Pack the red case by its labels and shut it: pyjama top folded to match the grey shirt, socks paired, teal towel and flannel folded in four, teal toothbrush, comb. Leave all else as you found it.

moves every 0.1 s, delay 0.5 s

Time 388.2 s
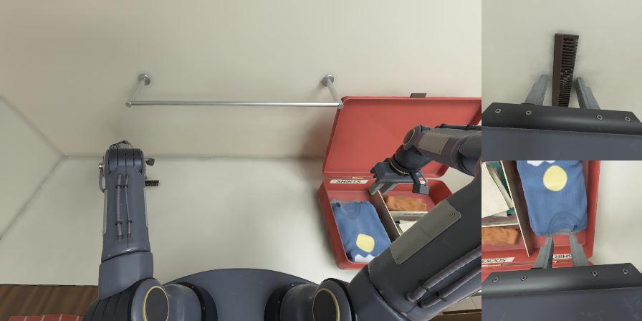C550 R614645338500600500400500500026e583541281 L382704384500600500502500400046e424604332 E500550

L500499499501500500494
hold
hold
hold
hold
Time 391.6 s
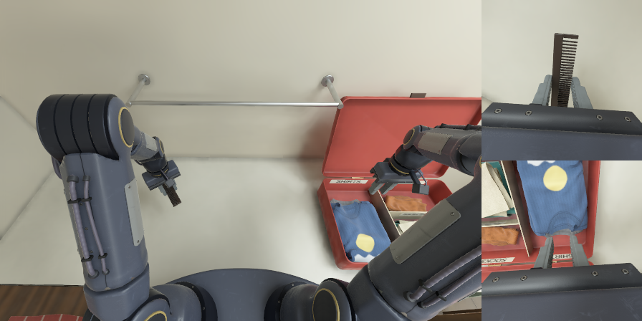C550 R614645338500600500400500500026e583541281 L434666351500600500417500444031e448546303 E500550

L532494493500512499500
L531495494500512500500
L528496495500511500500
L526497496500510500500
L523497497500508499500
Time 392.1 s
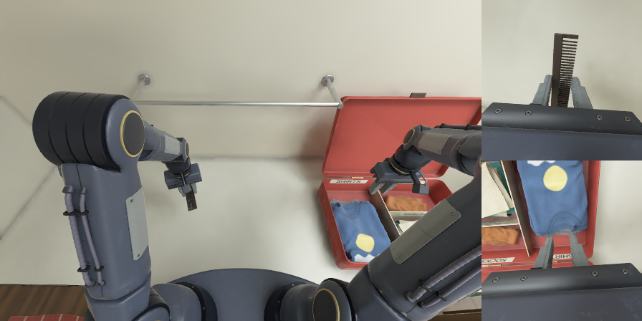C550 R614645338500600500400500500026e583541281 L455662346500600500404500470031e456542297 E500550

L520497498500507499500
L511498498
L503500499500502500500
hold
hold
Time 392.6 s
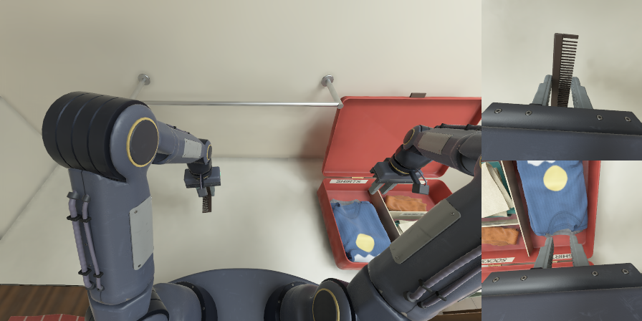C550 R614645338500600500400500500026e583541281 L471659344500600499400500491031e462541294 E500550

hold
hold
hold
hold
hold
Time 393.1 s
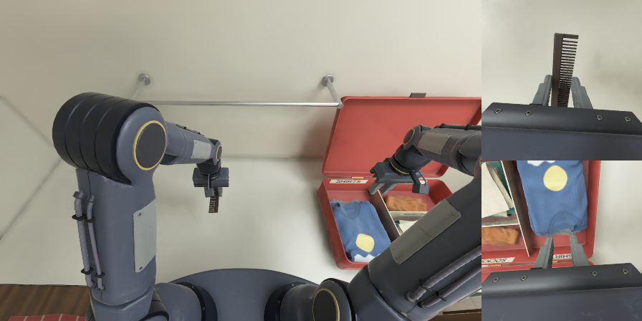C550 R614645338500600500400500500026e583541281 L477659343500600499400500499031e464541294 E500550

B500498500
B498493500
L499499499 B496485500
B494477500
L501499498 B492469501
B490462501
B488455501
B487450500
B486444500
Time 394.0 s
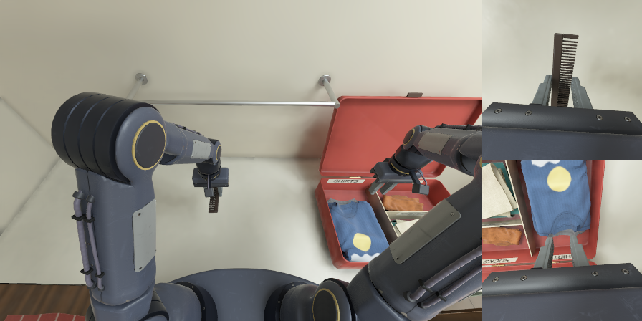C550 R614644338500600500400500500026e583541282 L477659343501600499400501499031e463541294 E500550

B485440501
B483435501
B483434501
B482432501
B482430501
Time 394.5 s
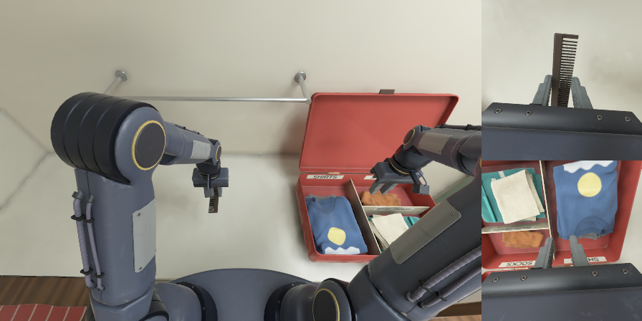C550 R614645338500600500400500500026e580541282 L477659343501600499400501499031e461541294 E500550

B483432500
B483433501
B483435501
B484437501
B485443500
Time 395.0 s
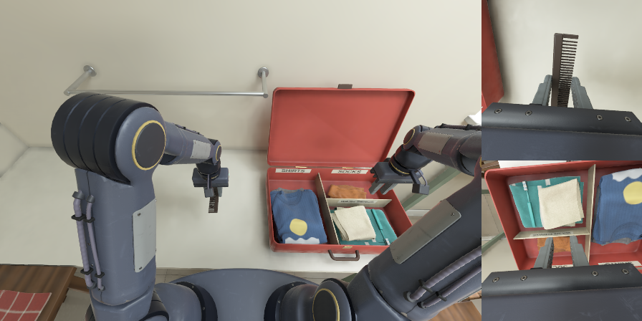C550 R613645338500600500400500500026e579541282 L477659343500600499400500499031e460541294 E500550

B486447501
B488452501
B490459500
B491466500
B493473500
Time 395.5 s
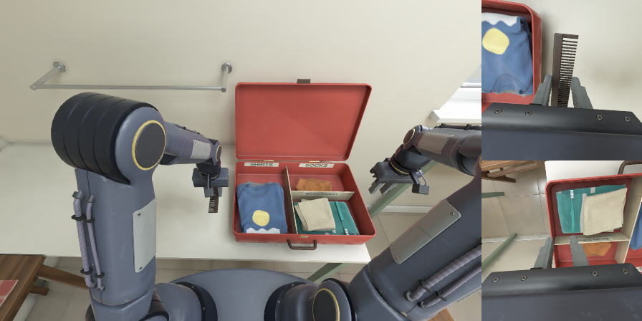C550 R613645338500600500400500500026e579541282 L476659343500600499400500499031e460541295 E500550

B495481500
B497489500
hold
hold
L508500500
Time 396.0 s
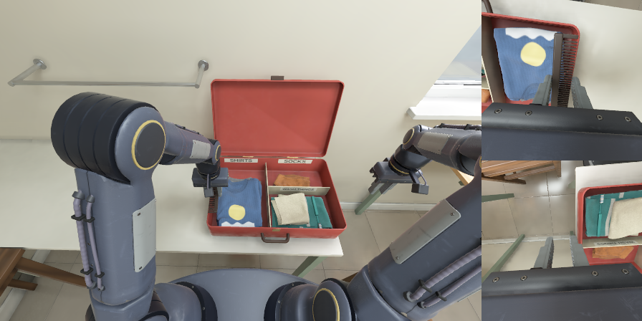C550 R613645338500600500400500500026e581541282 L476659343500600499400500499031e461541294 E500550

L518500500
L525500500
L526500501
L528501501
L531502501
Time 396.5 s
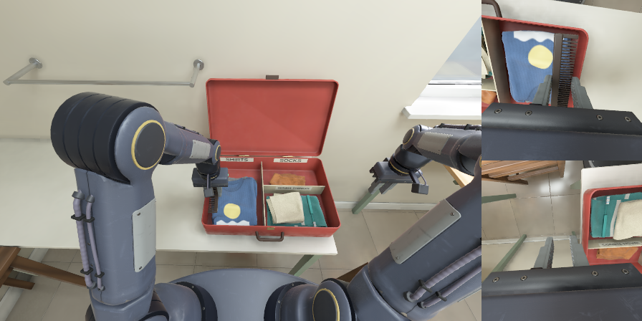C550 R613645338500600500400500500026e583541281 L477659343501600499400501498031e463541294 E500550

L534503501501501500500
L535504502
L537505502
L538506502
L540507502
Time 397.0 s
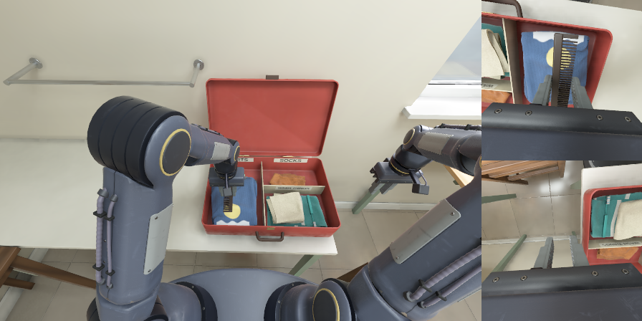C550 R614645338500600500400500500026e583541281 L491660344500600499400500499031e471543294 E500550

L541508502
L542510502
L542513503
L542515503
L538517503
